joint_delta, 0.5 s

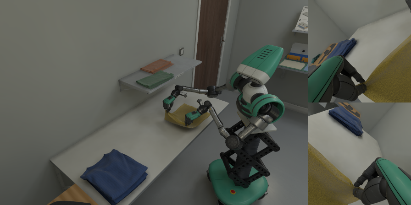R joints 45 32 -23 82 60 -63 -24, 639 -206 116, 17 12 -98, 78 60 21, 0, tips 14 32 125, 17 48 125, 6 45 63, -10 43 56, -22 42 51. L joints 45 13 -57 110 -10 -102 66, 505 3 129, 25 6 -97, -94 -23 -26, 0, tips 15 -35 125, 17 -50 125, 6 -45 63, -10 -43 56, -22 -42 51. Torso joints 261. Base. Camera 788 1333 1170, -2 -85 -53, -100 4 -2

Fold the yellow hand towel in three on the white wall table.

R473531514599497509574500t504527490i505474486m500500500r500500500l501500501 L510530527542503475480501t503474489i505527486m500500500r500500500l500500500 B500500500
